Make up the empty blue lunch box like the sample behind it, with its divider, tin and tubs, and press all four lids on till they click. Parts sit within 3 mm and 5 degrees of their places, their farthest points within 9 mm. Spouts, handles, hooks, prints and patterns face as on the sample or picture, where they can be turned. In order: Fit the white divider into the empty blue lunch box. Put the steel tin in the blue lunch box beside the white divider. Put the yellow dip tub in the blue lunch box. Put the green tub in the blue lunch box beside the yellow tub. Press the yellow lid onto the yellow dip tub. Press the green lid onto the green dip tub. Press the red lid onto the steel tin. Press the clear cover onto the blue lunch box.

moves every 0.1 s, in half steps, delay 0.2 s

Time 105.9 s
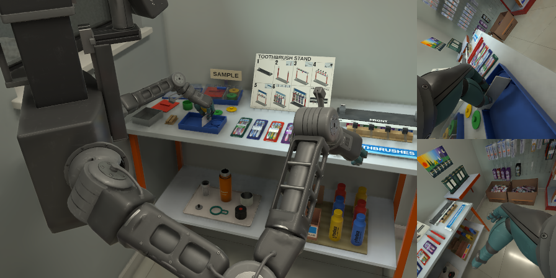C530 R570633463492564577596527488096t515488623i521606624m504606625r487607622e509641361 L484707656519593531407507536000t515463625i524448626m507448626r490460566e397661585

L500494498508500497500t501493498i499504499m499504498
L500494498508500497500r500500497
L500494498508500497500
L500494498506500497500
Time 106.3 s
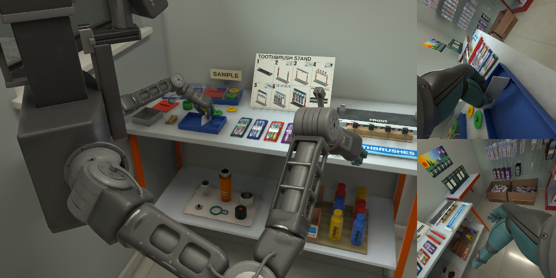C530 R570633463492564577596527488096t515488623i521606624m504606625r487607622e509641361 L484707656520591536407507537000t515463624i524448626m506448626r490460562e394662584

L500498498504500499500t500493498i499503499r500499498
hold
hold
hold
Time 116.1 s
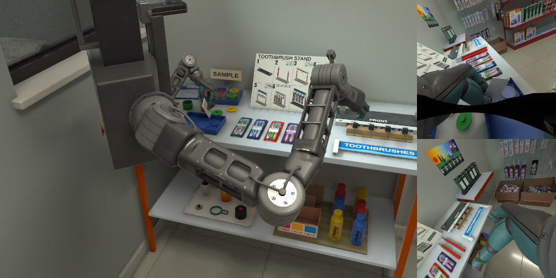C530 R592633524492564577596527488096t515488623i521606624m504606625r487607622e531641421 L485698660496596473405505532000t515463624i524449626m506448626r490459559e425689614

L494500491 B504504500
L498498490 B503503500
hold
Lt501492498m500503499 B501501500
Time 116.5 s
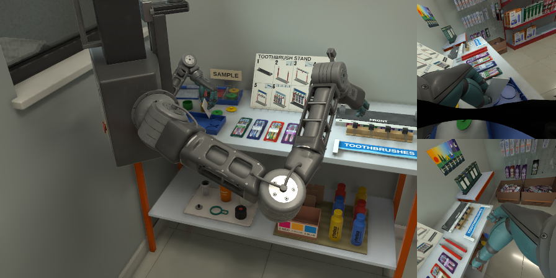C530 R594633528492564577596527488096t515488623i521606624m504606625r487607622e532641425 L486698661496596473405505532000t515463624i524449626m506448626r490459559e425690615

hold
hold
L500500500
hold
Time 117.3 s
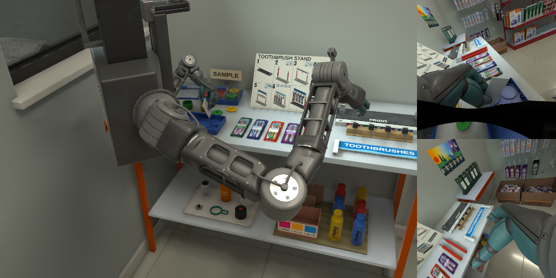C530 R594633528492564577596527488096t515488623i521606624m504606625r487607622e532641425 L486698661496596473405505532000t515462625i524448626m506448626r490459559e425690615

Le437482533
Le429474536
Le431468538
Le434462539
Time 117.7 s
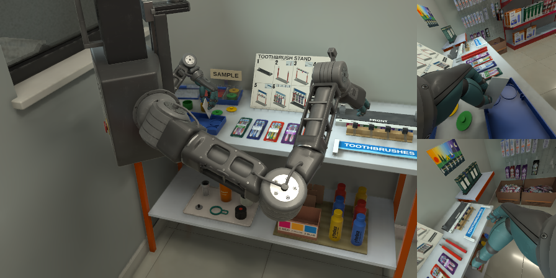C530 R594633528492564577596527488096t515488623i521606624m504606625r487607622e532641425 L486698661496596473405505532000t515462625i524448626m506448626r490459559e414686621

Le445464534
hold
hold
hold
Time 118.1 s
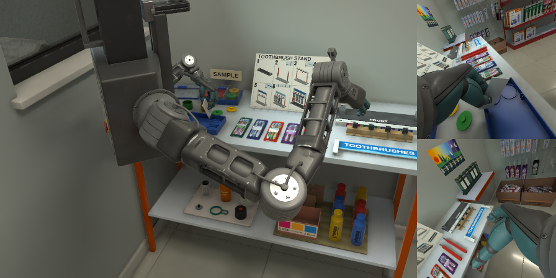C530 R594633528492564577596527488096t515488623i521606624m504606625r487607622e532641425 L485698661496596473405505532000t515462625i524448626m506448626r490459559e403680627

hold
hold
L501502504494500503500t501490497i499504499m500505498
L504506510487500506500t502484494i498507497m500508496e509490519
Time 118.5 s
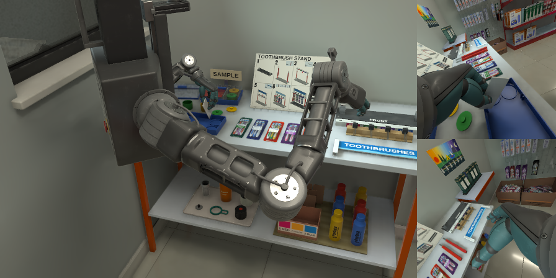C530 R594633528492564577596527488096t515488623i521606624m504606625r487607622e532641425 L486698661496596473405505532000t515462625i524448626m506448626r490459559e403680627

L507504515477500508500t502479491i497510496m499510494r499499498e512476536
L508500521471500511500t502479491e514466546
L508496523468500514500t502479491i498511496m498511494r500499498e519458552
L508498523468500514500r500499498e522458549
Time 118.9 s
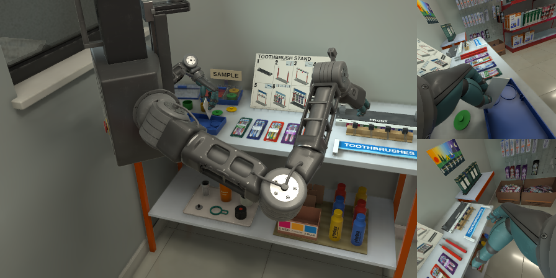C530 R594633528492564576596527488096t515488623i521606624m504606625r487607622e532641425 L486698662493593465405505532000t515461624i523449626m507448626r490458559e405678631

L507500519467500512500e524460545
L507502517471500511500e525466538
L507500515475500510500e529474528
L504500513479500508500e526480520
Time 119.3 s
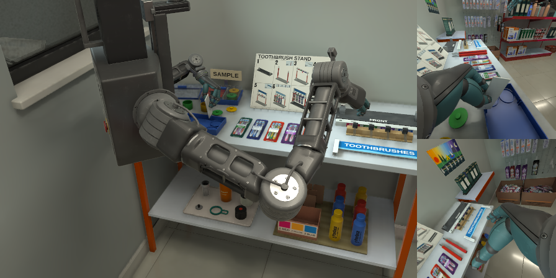C530 R594633528492564577596527488096t515488623i521606624m504606625r487607622e532641425 L488698666484580442405503531000t514462624i524450626m504449626r490457556e411668643

L503502508e514488512
L500502502496500503500
hold
hold
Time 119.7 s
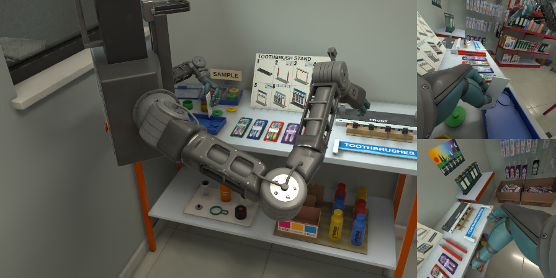C530 R594633528492564577596527488096t515488623i521606624m504606625r487607622e532641425 L488697668480571433405503530000t514462624i524450626m504449626r490457556e414665646

L500494502
L500486502502500500500t503481493m501510495
L500482502504500497500i497509496
L500484502t502482493m501509495
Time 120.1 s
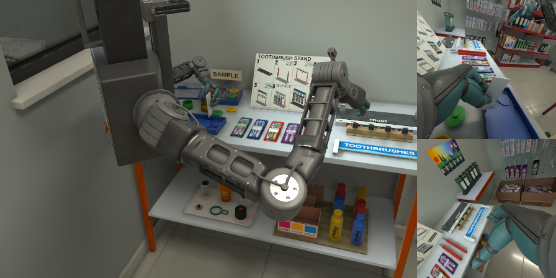C530 R594633528492564577596527488096t515488623i521606624m504606625r487607622e532641425 L488697668480571433405502531000t514462624i524450626m504449626r490457556e414665646

L500490502m500508496
Lt502483494m500508496
Li497508497
hold
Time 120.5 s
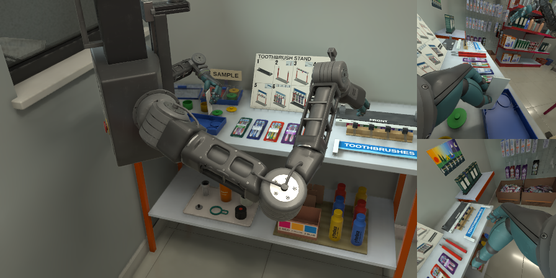C530 R594633528492564577596527488096t515488623i521606624m504606625r487607622e532641425 L488694668481573434405503531000t514462624i524450625m506449626r490457556e414664646

L502500502502500500500m499507496
L506496509506500499500
L508492521513500496500
L512490535523500490500
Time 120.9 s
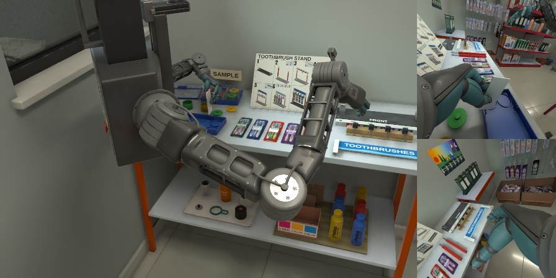C530 R594633528492564577596527488096t515488623i521606624m504606625r487607622e532641425 L488694668481573434405503531000t514462624i523449626m507449626r490457556e414664646

L518488546528500487500
L521486551532500486500
L523484553534498486500
L521486551534500486500
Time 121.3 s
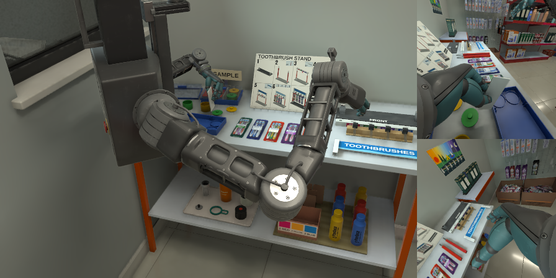C530 R594633528492564577596527488096t515488623i521606624m504606625r487607622e532641425 L492692677486584447405504531000t514462624i523449626m506448626r490457556e415661649

L520488547532500486500
L515490540527500489500
L511492529519500493500
L507496515510500496500
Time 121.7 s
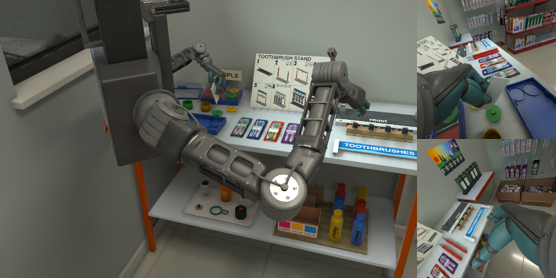C530 R594633528492564577596527488096t515488623i521606624m504606625r487607622e532641425 L496690687494594466405505532000t514462624i523449626m506448626r490457556e416658651

hold
hold
hold
hold
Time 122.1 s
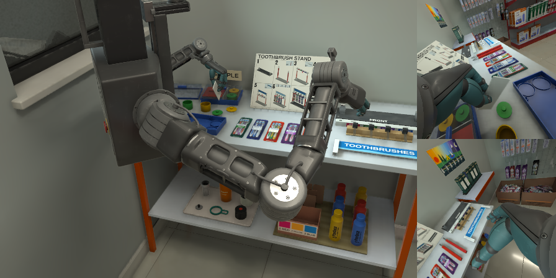C530 R594633528492564577596527488096t515488623i521606624m504606625r487607622e532641425 L497689691497597474406506533000t514462624i523449626m506448626r490457556e416657651

B499500500
B495494500
B487484500
B477473500
L496506490500500500500 B469463501
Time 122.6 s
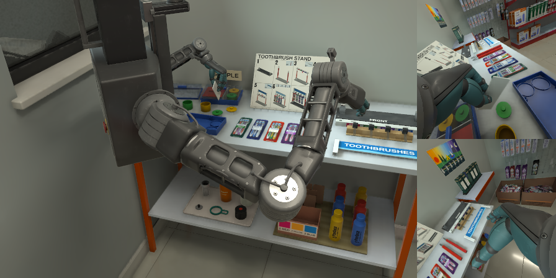C530 R593633527492564577596527488096t515488623i521606624m504606625r487607622e532641424 L497689690497597475406506532000t514462624i523449626m506448626r490457556e416657650

B463455501
B460452501
B460452500
B462455501
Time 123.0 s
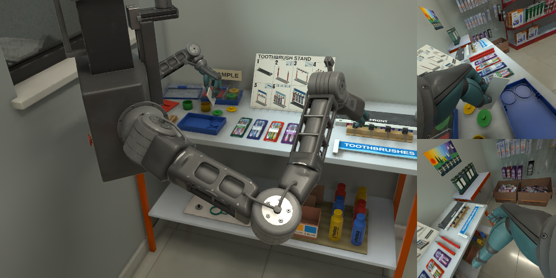C530 R586633507491564577596527488096t515488623i521606624m504606625r487607622e526641408 L490689670497597475406506532000t514462624i523449626m506448626r490457556e409657633

B467461501
B475469501
B484480500
B493492500
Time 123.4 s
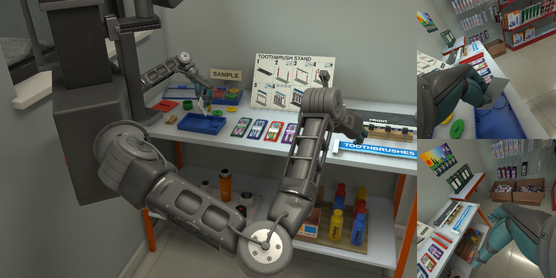C530 R578633485491564576596527488096t515488623i521606624m504606625r487607622e518641385 L481690647497597474405506532000t514462624i523449626m506448626r490457556e401657610

hold
hold
hold
hold
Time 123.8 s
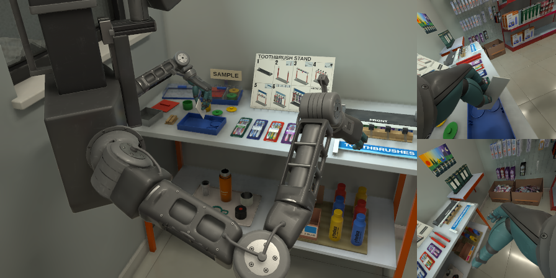C530 R577633482491564577596527489096t515488623i521606624m504606625r487607622e516641379 L480689644497597475405506532000t514462624i523449626m506448626r490457556e398657604

hold
hold
hold
Le513516492
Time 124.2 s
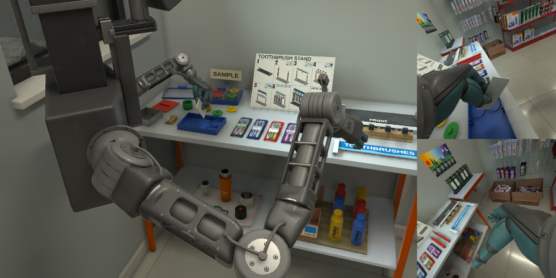C530 R577633482491564576596527488096t515488623i521606624m504606625r487607622e516641379 L480689644497597475405506532000t514462624i523449626m506448626r490457556e398657604

L500500500e526530484
Le535534480
Le535532480
hold
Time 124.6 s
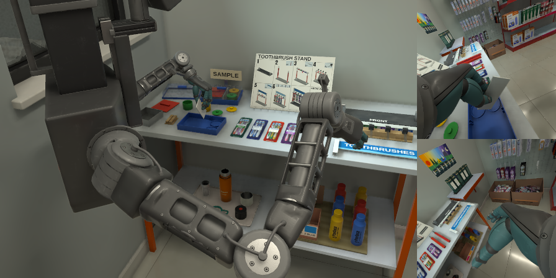C530 R577633482491564576596527488096t515488623i521606624m504606625r487607622e516641379 L480689644497597474405506532000t514462624i523449626m506448626r490457556e401660602

Le513510494
hold
hold
hold
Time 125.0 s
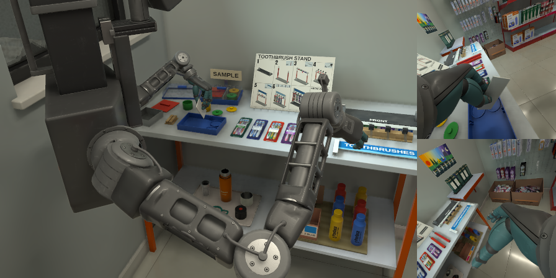C530 R577633482491564576596527488096t515488623i521606624m504606625r487607622e516641379 L480689644497597474405506532000t514462624i523449626m506448626r490457556e406665600

L500504502508500497500
L501508504515500493500
L501514504523500490500
L501516506528500487500
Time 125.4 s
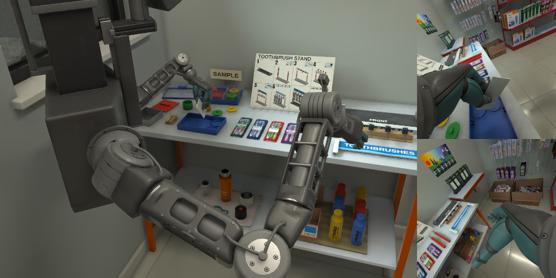C530 R577633482491564577596527488096t515488623i521606624m504606625r487607622e516641379 L480690645499598479406506532000t514462624i523449626m506448626r490457556e405666599

L501518506532500485500t502484494i499508497m499508496
L501518506532500485500
L501518506532502485500
L501518508532502485500
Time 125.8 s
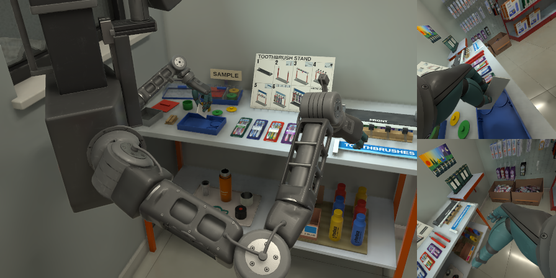C530 R577633482491564576596527488096t515488623i521606624m504606625r487607622e516641379 L480693646508600498406508534000t515462624i524449626m506448626r490457556e400670595

L501520508532500485500
L501520506532500485500
L501520506532500486500
L501520508532500486500
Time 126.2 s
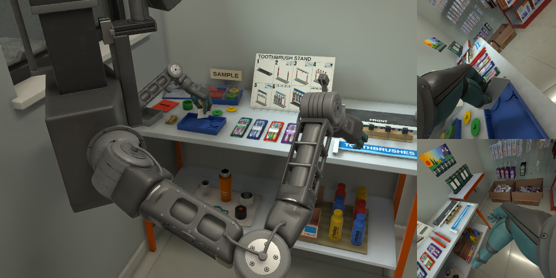C530 R577633482491564576596527488096t515488623i521606624m504606625r487607622e516641379 L481697649518596520407510536000t515462624i524449626m506448626r490457556e394675589

L501520508532500485500
L501520508532500485500
L503518506526500487500
L501514506521500490500
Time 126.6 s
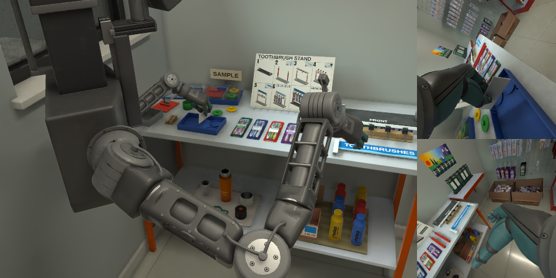C530 R577633482491564576596527488096t515488623i521606624m504606625r487607622e516641379 L482701651529585544409511539000t515462624i524449626m506448626r490457556e389682579

L501508504512500496500
hold
hold
hold
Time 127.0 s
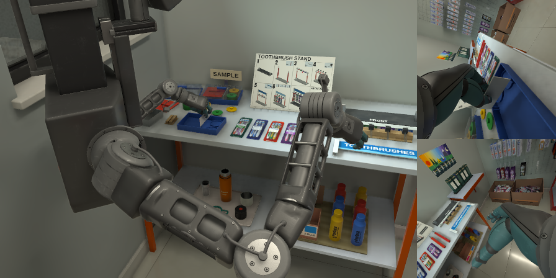C530 R577633482491564576596527488096t515488623i521606624m504606625r487607622e516641379 L482703652532579552409510540000t515462624i524449626m506448626r490457556e388684575

hold
L500504500496498501500
L502508502494498501500
hold
L500502502498500500500
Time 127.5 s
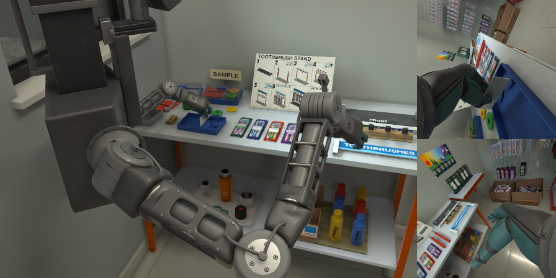C530 R577633482491564576596527488096t515488623i521606624m504606625r487607622e516641379 L482703652532580551409511540000t515462624i524449626m506448626r490457556e388684575

hold
hold
L500502500
L498504500498498500500i497509496
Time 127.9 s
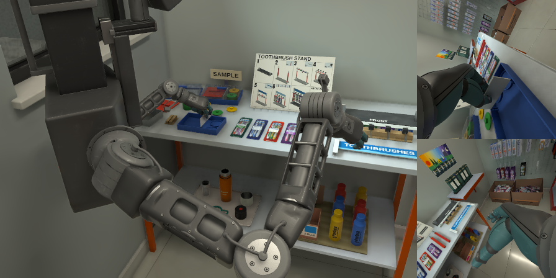C530 R577633482491564576596527488096t515488623i521606624m504606625r487607622e516641379 L482704653531581550409511539000t515462624i524449626m506448626r490457556e389684576

L498504500
hold
hold
hold
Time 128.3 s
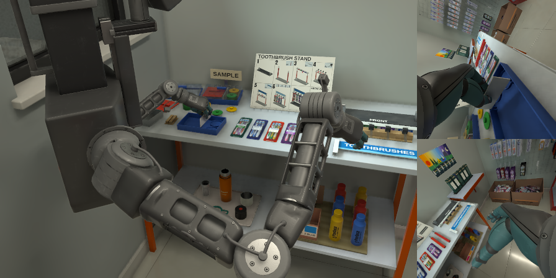C530 R577633482491564576596527488096t515488623i521606624m504606625r487607622e516641379 L482705653531582549408511538000t515462624i524449626m506448626r490457556e389684576

L503500504
L503500506
L503498506
hold
hold
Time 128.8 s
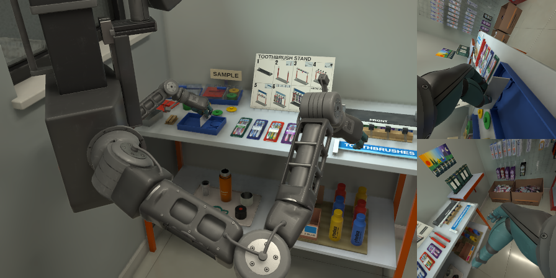C530 R577633482491564576596527488096t515488623i521606624m504606625r487607622e516641379 L483705653531582549408511538000t515462624i524449625m506448626r490457556e389684576

hold
hold
hold
L500500502
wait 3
L500504500504500499500
L500506498506500499500
L499508494508500497500
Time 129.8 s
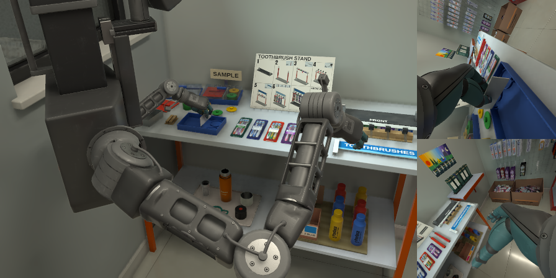C530 R577633482491564576596527488096t515488623i521606624m504606625r487607622e516641379 L483704654531581549408511538000t515462624i524449625m506448626r490457556e389684576

L497506494508500497500
hold
L500504498
hold
